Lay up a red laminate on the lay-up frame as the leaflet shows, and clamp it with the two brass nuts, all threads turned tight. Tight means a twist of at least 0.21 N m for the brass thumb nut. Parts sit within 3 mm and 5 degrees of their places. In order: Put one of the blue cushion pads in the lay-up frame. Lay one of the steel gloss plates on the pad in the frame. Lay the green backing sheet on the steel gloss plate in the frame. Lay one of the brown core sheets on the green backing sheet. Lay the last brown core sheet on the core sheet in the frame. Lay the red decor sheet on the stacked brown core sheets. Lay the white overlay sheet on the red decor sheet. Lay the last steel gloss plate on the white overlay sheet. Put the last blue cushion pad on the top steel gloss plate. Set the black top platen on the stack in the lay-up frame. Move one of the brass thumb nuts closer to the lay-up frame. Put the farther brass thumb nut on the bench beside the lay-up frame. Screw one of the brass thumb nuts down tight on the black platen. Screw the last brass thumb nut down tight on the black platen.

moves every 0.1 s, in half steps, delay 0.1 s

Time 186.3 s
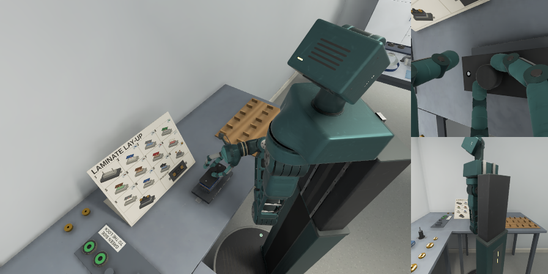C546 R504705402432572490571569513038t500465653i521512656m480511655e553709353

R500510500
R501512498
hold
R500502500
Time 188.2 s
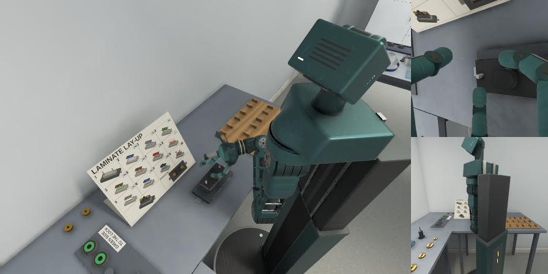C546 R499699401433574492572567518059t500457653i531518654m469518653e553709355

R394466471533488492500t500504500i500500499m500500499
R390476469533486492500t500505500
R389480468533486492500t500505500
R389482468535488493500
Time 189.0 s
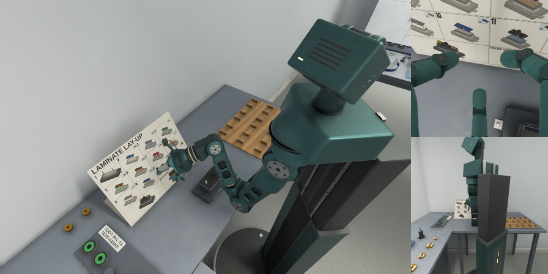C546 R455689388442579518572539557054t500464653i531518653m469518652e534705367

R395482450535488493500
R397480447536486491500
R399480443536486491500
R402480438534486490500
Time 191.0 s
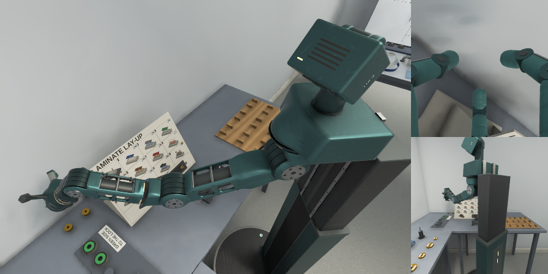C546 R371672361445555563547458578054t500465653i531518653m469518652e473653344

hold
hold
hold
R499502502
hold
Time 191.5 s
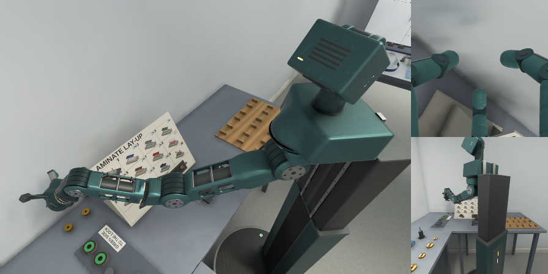C546 R371672361444555563547458578054t500465653i531518653m469518652e473654345

hold
hold
R500502500
R500510500e500510500
R500524500e500524500
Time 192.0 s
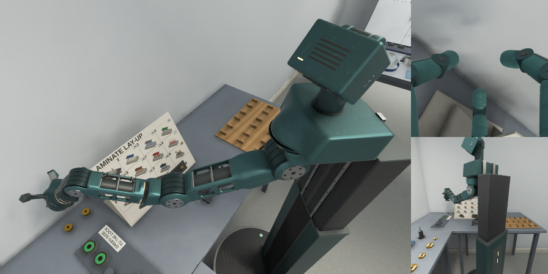C546 R371672361444555563547458578054t500465653i531518653m469518652e473654345

R500536500e500536500
R500544500e501542498
R500552500e503546499
R500550500e501544498
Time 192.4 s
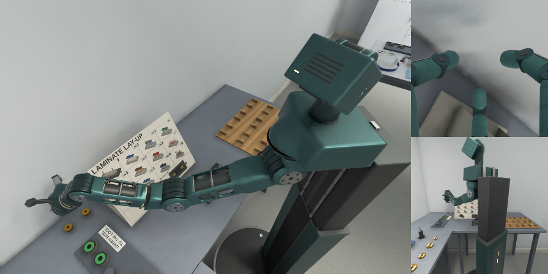C546 R371680361445555563547458578054t500465653i531518653m469518652e473660345

R500544500e501542498
R500536500e498540499
R500542500e500544500
R500544500e500544500
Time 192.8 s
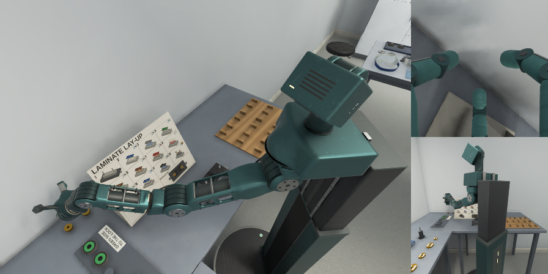C546 R371690361445555563547458578054t500465653i531518653m469518652e474669345

R500544500e500542500
R500538500e498540499
R500542500e500544500
R500544500e500544500
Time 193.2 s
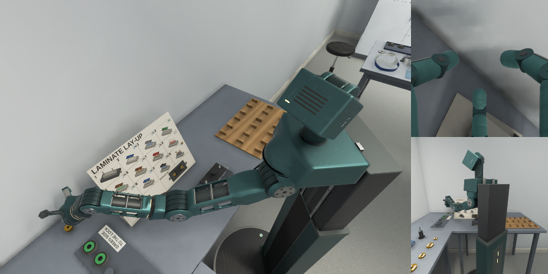C546 R371699361445555563547458578054t500465653i531518653m469518652e474678345

R500544500e500544500
R500542500e500544500
R500542500e500544500
R500542500e500544500
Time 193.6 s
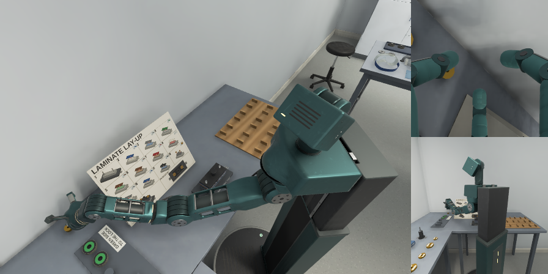C546 R371708361444555563547458578054t500465653i531518653m469518652e474688345

R500542500e500544500
R500540500e500544500
R500530500e498538499
R500518500e498524499
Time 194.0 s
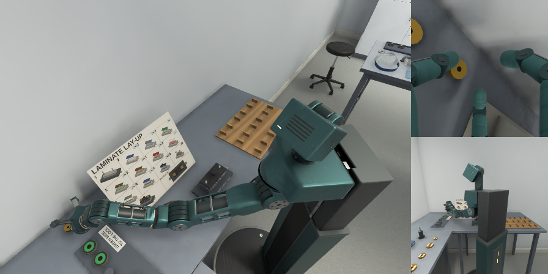C546 R371717361444555563547458578054t500465653i531518653m469518652e474697345

hold
hold
hold
hold
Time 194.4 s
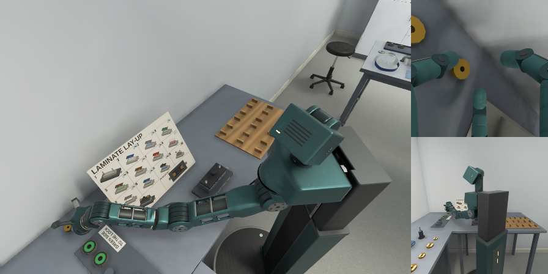C546 R371718361444555563547458578054t500465653i531518653m469518652e473700345

hold
R497514505
R494524510
R492534514
R489536514
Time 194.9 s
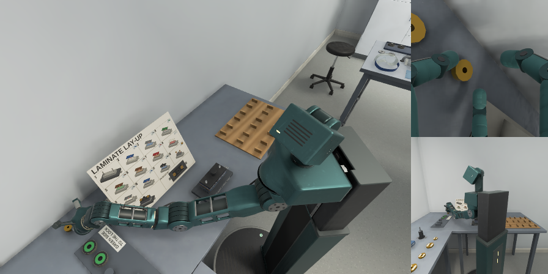C546 R370721363445555563547458578054t500465653i531518653m469518652e473700345

R490534513
R491524511
R494514506
hold
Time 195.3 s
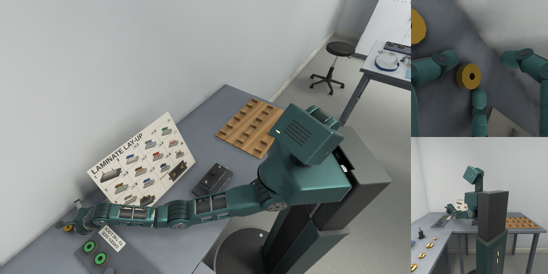C546 R368727365445554563547458578054t500465653i531518653m469518652e473699347

hold
Rm504498501
Rt500506501
Rt500505502
Rm504498501
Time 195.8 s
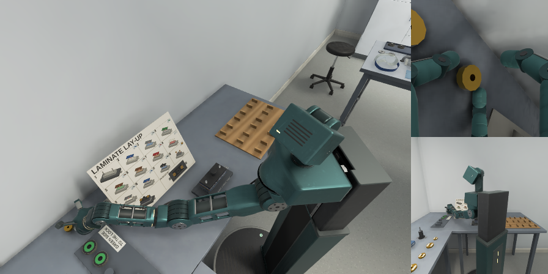C546 R368727365444555563547458578052t500466653i531518653m471517653e473699347

Rm504498501
Rt500502500
Rm504498501
Rt500503501m505497500
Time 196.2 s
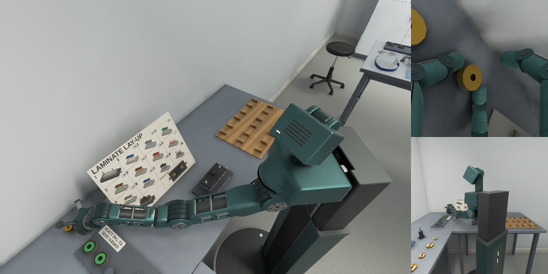C546 R368728365444555563547458578045t500471654i531518653m475514654e473699347

Rm505497500
Rm506496499
Rm507496498
hold
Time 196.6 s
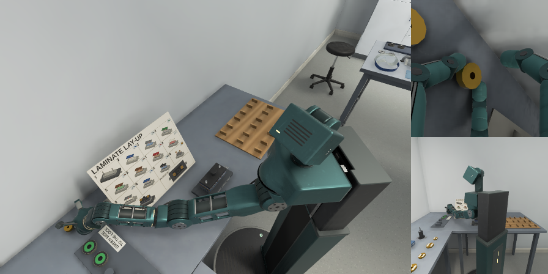C546 R368728365445555563547458578041t500473655i531518653m479512655e473699347

Rt500501499
Rt500502499m504497499
Rm503498499
Rm502498499
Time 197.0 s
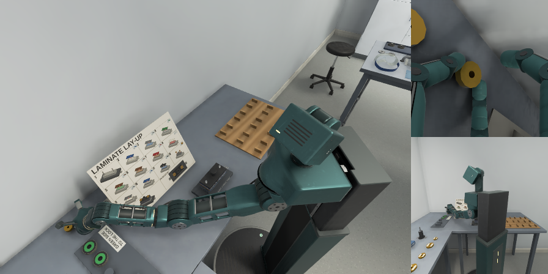C546 R368728365444555563547458578040t500472655i531518653m482511654e473699347

Rm502498499
hold
hold
R501496498
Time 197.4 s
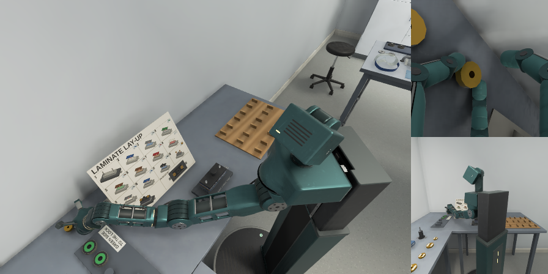C546 R367728365444555563547458578040t500472655i531518653m481511654e473699347

R501486498e501486498
R500472500e501470498
R500458500e500456500
R500450500e498452499
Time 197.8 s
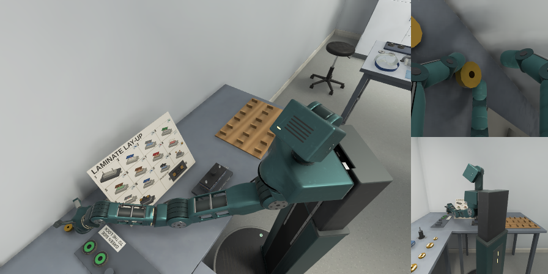C546 R367724365445555563547458578040t500472655i531518653m481511654e473696347

R500442500e498452499
R500448500e498456499
R500458500e500460500
R500462500e500460500
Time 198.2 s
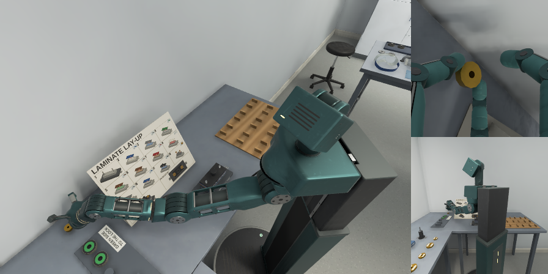C546 R367713365444555563547458578040t500472655i531518653m481511654e473687347

R500458500e500460500
R500460500e500462500
R500464500e501464498
R500464500e501464498
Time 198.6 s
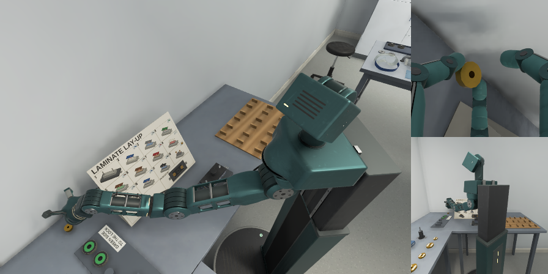C546 R367705365444555563547458578040t500472655i531518653m481511654e473678347

R502464501e501464498
R502460501e501460498
R500458500e501456498
R500462500e501458498
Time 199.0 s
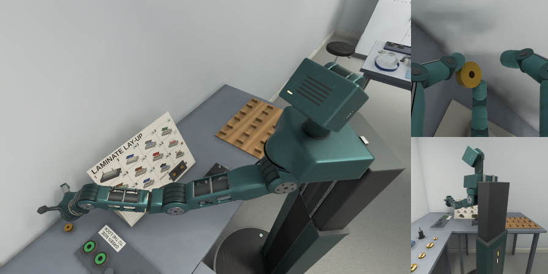C546 R367697365445555563547458578040t500472655i531518653m481511654e473671347

R501474498e501466498
hold
R500498500
hold
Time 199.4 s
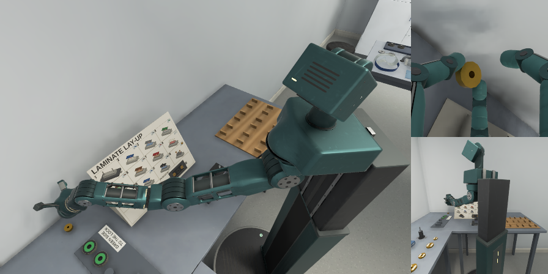C546 R368693365445555563547458578040t500472655i531518653m481511654e473664347

hold
hold
R515498486
R529498471
R549502455
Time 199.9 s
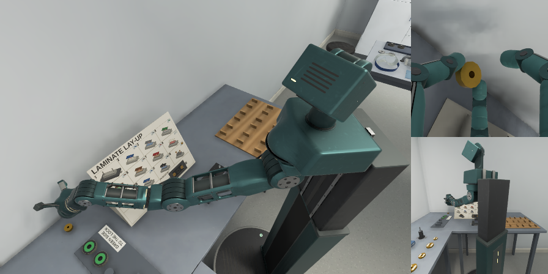C546 R368692364444555563547458578040t500472655i531518653m481511654e473665347

R561500446
R569504444500502500500
R573504446502504501500
R575508450501506498500
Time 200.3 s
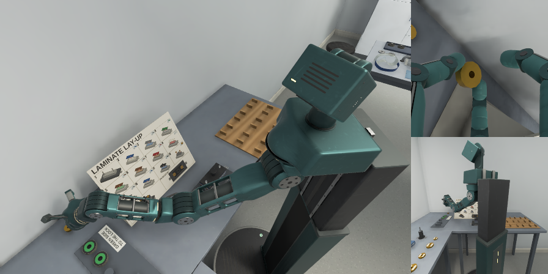C546 R380693354444555563547458578040t500472655i531518653m481511654e481679341

R576510455501508498500
R578514468500508500500
R583518478500508500500
R586522489500508500500
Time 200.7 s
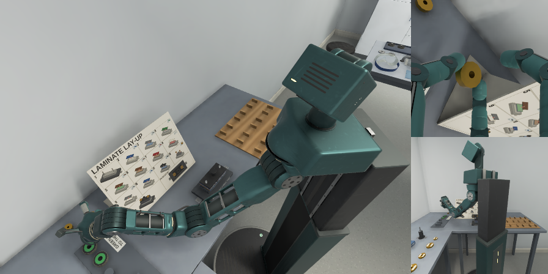C546 R396695345447554565550458576040t500472655i531518653m481511654e490690336

R587524495500508500500
R585526498501508498500
R584526500501508498500
R585526498501508498500
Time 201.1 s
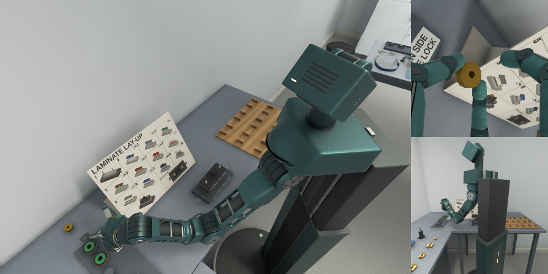C546 R414700343450555567554459574040t500472655i531518653m481511654e502701335

R585526498500508500500
R584526497502508501500
R585526498500508500500
R585526498501508498500
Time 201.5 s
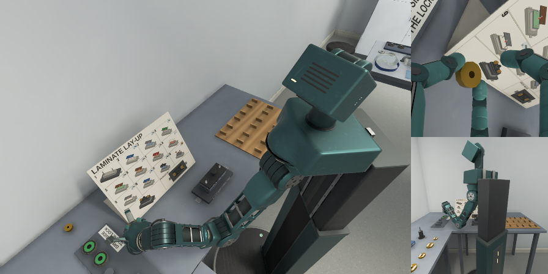C546 R432705343453554570557458571040t500472655i531518653m481511654e515709336

R585526498501506498500
R585526498500508500500
R584524500500508500500
R584528500500508500500
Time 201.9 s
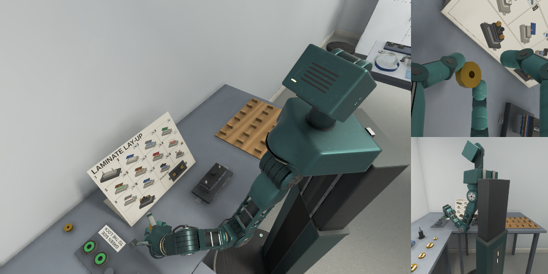C546 R450711342457554572560458568040t500472655i531518653m481511654e529715338

R581534498501506498500
R569546498501506498500
R557556499500506500500
R536554498
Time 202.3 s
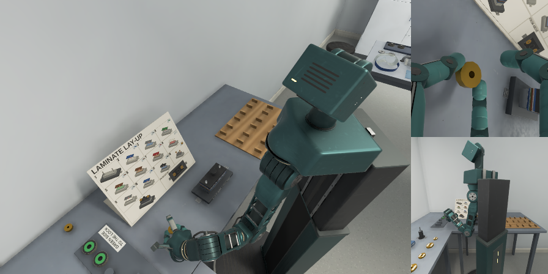C546 R466718342460554574563458565040t500472655i531518653m481511654e542719344

R517544499500502500500
R505526499
R500510500
hold
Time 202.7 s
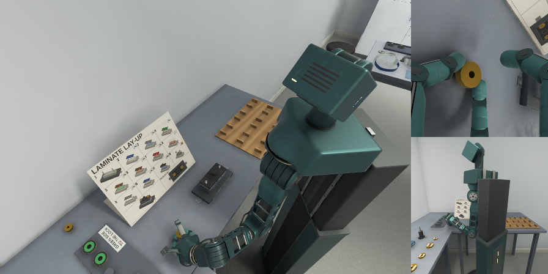C546 R472727342461554575565458564040t500472655i531518653m481511654e549720349

hold
Rm502499499
Rt500501500m501500500
R500500500t500499500m499500500
Rt500498500i501501500m499501500
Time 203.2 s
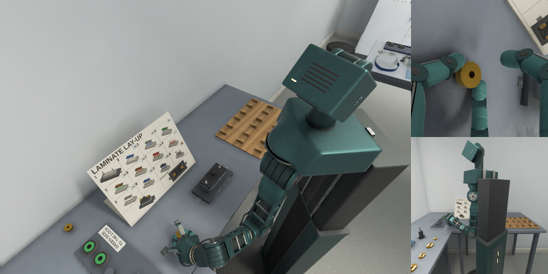C546 R471727342461554575565458564041t500472655i531518653m481511655e549720349

Rt500498500i502501500m498501500
R500496500t500497500i503502500m498501500
R496482500t500494499i505503500m495503499
R486462501500498500500t500493498i507504500m490506498
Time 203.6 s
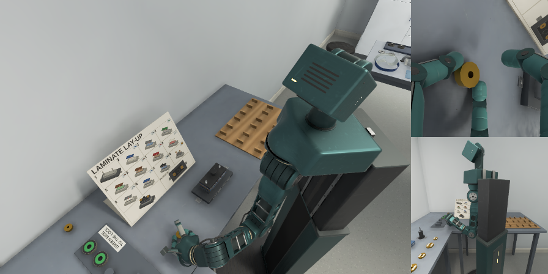C546 R471727342461554575565458564045t500469655i533519653m479512655e549720349

R462446501500494500500t500497498i504502500m492505498
R437438499502488501500i501500500
R416440500502484501500t500502499i498499500
R403450502502482501500i497498500m500500499
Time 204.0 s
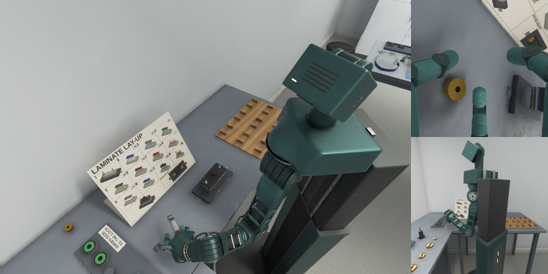C546 R464717342458554573562458567059t500464653i538522653m471517653e541718343

R397456501503480502500i496498500m501500500
R397458501502480504500i496497500
R398458502501480503500i495497500
R398458502501480503500i495497500
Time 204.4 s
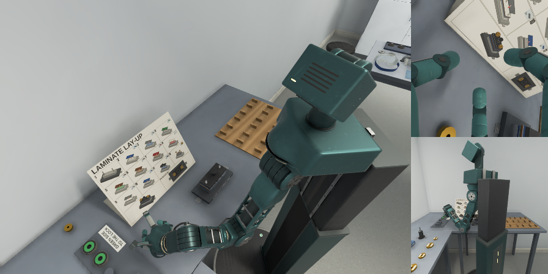C546 R443707342448552568553457573055t500466653i534520653m471517652e526714338

R397458501501480503500
R397458501501480503500
R398458502502480501500
R398458502502480501500
